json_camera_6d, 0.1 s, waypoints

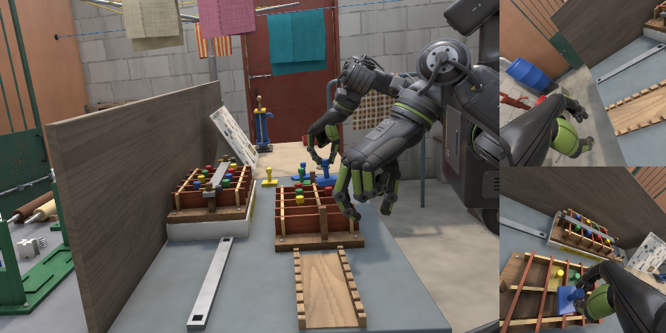R 202 -19 1085, 14 97 19, -86 2 51, 15, tips 15 31 124, 24 62 125, 6 60 125, -11 43 56, -22 42 51. L 180 63 610, 10 96 24, 99 -12 8, 33, tips 15 -23 125, 23 -71 126, 7 -71 125, -10 -40 66, -22 -39 59. Base. Camera 436, -9 -97 -24
{"right": {"position": [0.202, -0.019, 1.085], "rotation": [-0.490, 0.233, -0.840, -0.861, 0.025, 0.508], "gripper": 0.015, "thumb": [0.015, 0.031, 0.124], "index": [0.024, 0.062, 0.125], "middle": [0.006, 0.060, 0.125], "ring": [-0.011, 0.043, 0.056], "little": [-0.022, 0.042, 0.051]}, "left": {"position": [0.180, 0.063, 0.610], "rotation": [-0.103, -0.235, 0.967, 0.990, -0.120, 0.077], "gripper": 0.033, "thumb": [0.015, -0.023, 0.125], "index": [0.023, -0.071, 0.126], "middle": [0.007, -0.071, 0.125], "ring": [-0.010, -0.040, 0.066], "little": [-0.022, -0.039, 0.059]}, "base": [0.000, 0.000, 0.000]}

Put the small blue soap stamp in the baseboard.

{"right": {"position": [0.211, 0.013, 1.073], "rotation": [-0.561, 0.225, -0.796, -0.816, 0.013, 0.579], "gripper": 0.001, "thumb": [0.015, 0.042, 0.121], "index": [0.023, 0.057, 0.124], "middle": [0.006, 0.055, 0.123], "ring": [-0.010, 0.043, 0.056], "little": [-0.021, 0.041, 0.052]}, "left": {"position": [0.180, 0.063, 0.611], "rotation": [-0.104, -0.233, 0.967, 0.990, -0.118, 0.078], "gripper": 0.035, "thumb": [0.015, -0.022, 0.125], "index": [0.024, -0.071, 0.126], "middle": [0.006, -0.071, 0.125], "ring": [-0.010, -0.040, 0.065], "little": [-0.021, -0.040, 0.058]}, "base": [0.001, 0.000, -0.001]}
